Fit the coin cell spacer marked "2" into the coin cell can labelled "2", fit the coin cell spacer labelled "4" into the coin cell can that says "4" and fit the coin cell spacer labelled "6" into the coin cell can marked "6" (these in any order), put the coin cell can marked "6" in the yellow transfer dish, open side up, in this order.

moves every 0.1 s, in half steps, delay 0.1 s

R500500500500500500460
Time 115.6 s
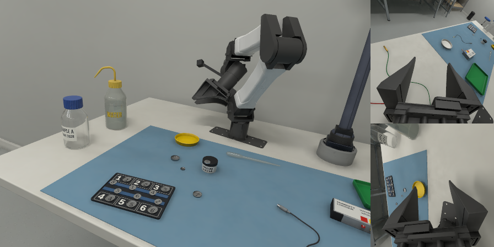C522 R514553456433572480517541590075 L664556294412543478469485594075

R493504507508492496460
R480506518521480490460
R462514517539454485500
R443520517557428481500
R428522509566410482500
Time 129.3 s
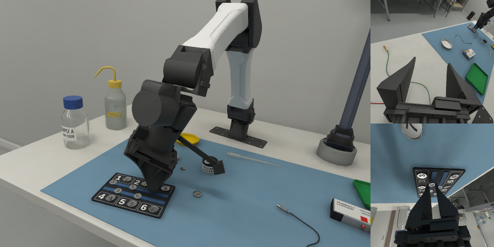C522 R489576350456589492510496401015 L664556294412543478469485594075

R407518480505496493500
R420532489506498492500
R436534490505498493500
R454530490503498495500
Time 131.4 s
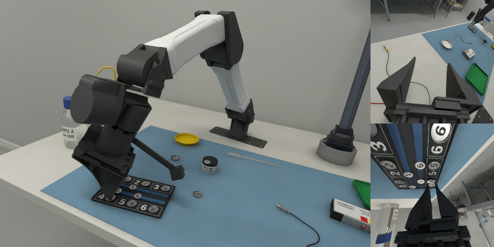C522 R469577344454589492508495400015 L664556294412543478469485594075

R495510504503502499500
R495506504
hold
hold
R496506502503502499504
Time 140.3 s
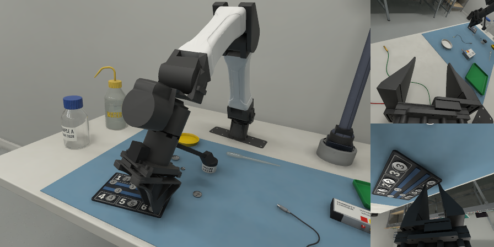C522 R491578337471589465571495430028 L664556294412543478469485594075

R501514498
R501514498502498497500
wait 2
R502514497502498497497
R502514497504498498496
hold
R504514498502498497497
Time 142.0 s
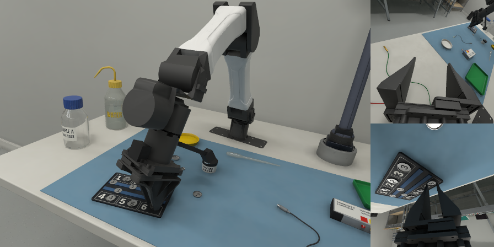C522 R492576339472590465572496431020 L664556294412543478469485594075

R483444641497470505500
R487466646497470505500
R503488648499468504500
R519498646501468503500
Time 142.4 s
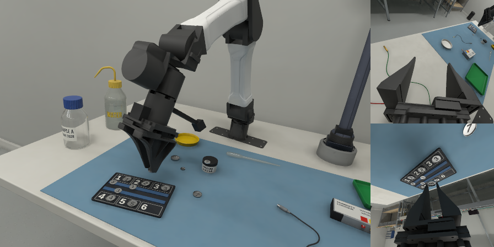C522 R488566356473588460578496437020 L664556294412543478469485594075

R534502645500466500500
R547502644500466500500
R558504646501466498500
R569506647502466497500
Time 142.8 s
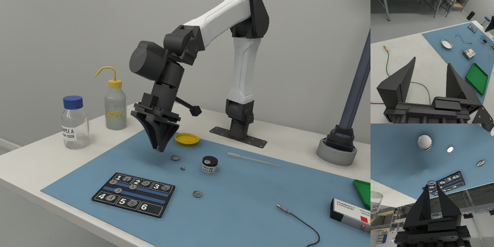C522 R490566378477589460583497445020 L664556294412543478469485594075

R577506642502466497500
R583506634502468497500
R581510619500472500500
R575518600498476503500
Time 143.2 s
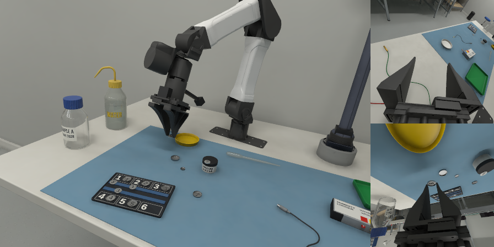C522 R497567400480589459588498452020 L664556294412543478469485594075

R559530577498482506500
R542540555497488508500
R530544535497494505500
R519540518496498502500
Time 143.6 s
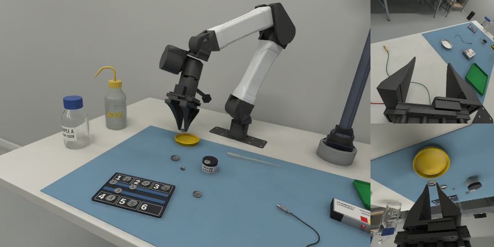C522 R505569414479589459590501456020 L664556294412543478469485594075

R510532507497498501500
R504524501498500499500
R501514498
R501510498
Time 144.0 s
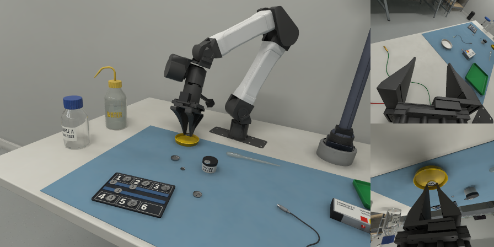C522 R508574417481589459590499456020 L664556294412543478469485594075

hold
hold
R498516496498500496500
R493522495500502493500
R493528495500502490500
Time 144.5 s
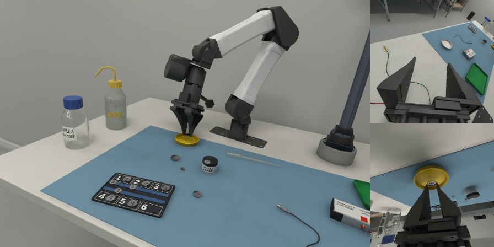C522 R508575417480589459590500456020 L664556294412543478469485594075

R497528498501502488500
R497520498
R498512499499502494500
hold
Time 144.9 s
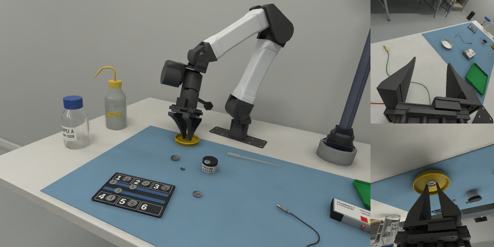C522 R508578417485591460590495456020 L664556294412543478469485594075

R499506497
hold
hold
R499506497498502499504
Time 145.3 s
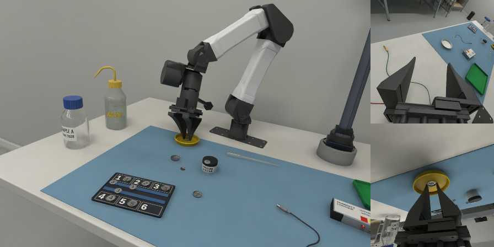C522 R508578417485591460590495456019 L664556294412543478469485594075

hold
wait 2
R503494502499500497500
R514472505502500494500
R524444507502500489500
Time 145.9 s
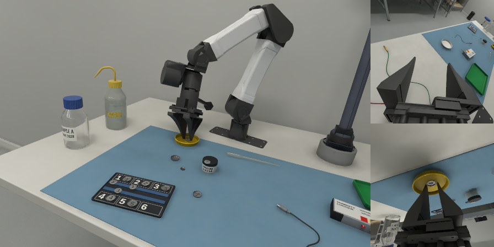C522 R508578417486590460590495456023 L664556294412543478469485594075

R536414508503500485500
R530392506502500489526
R519386504501500496500
R511398502500500500500
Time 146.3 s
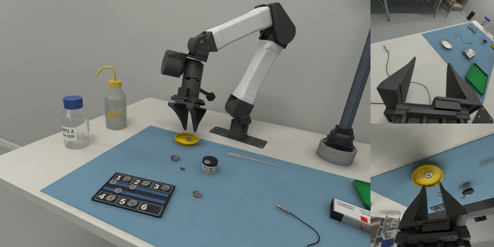C522 R509568417488591461589493456044 L664556294412543478469485594075

R503416502499500502500
R499438502499500504500
R494454501499500504500
R494468501499500504500
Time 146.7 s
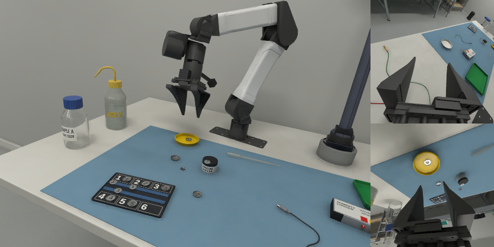C522 R509557416486591460590494456049 L664556294412543478469485594075

R494478501499500504500
R493486503
R494492501
hold
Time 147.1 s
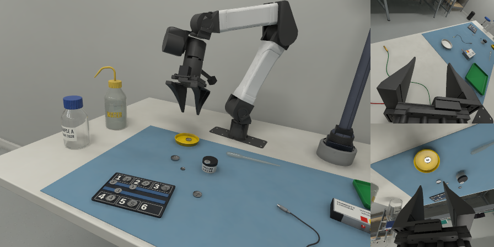C522 R509555416486590460590495456049 L664556294412543478469485594075

hold
hold
hold
hold
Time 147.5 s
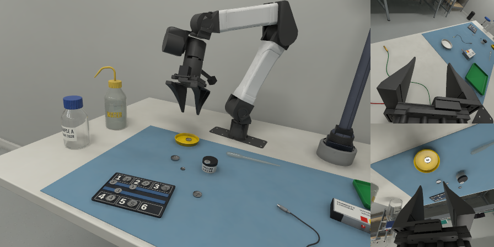C522 R509555416486590460590495456049 L664556294412543478469485594075

hold
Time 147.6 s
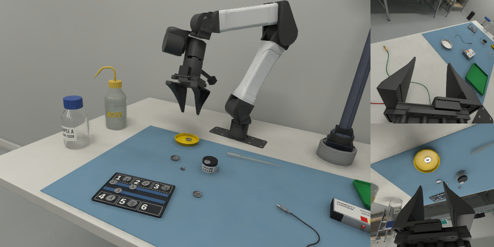C522 R509555416486590460590495456049 L664556294412543478469485594075

hold
hold
hold
hold
hold
hold
hold
hold
hold
hold
hold
hold
hold
hold
hold
hold
hold
hold
hold
hold
hold
hold
hold
hold
hold
hold
hold
hold
hold
hold
hold
hold
hold
hold
hold
hold
hold
hold
hold
hold
hold
hold
hold
hold
hold
hold
hold
hold
R496494502
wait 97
done
